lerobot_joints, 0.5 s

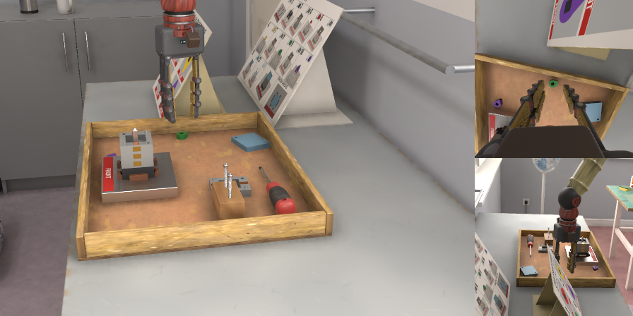R joints -37 46 28 69 0 37 -75, 567 409 69, 0 -1 -100, 92 39 -1, 43. Torso joints 352. Base. Camera 616 -842 494, 5 92 -40, 100 -5 0
{"j1.pos": -37.3, "j2.pos": 46.2, "j3.pos": 28.4, "j4.pos": 68.5, "j5.pos": -0.4, "j6.pos": 36.9, "j7.pos": -75.3, "grip.pos": 32, "t1.pos": 352.3, "forward.pos": 0.0, "left.pos": 0.0, "turn_left.pos": 0.0}

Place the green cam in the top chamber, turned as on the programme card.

{"j1.pos": -37.3, "j2.pos": 46.9, "j3.pos": 28.6, "j4.pos": 68.2, "j5.pos": -0.2, "j6.pos": 36.2, "j7.pos": -75.3, "grip.pos": 32, "t1.pos": 352.3, "forward.pos": 0.2, "left.pos": 0.2, "turn_left.pos": 0.0}
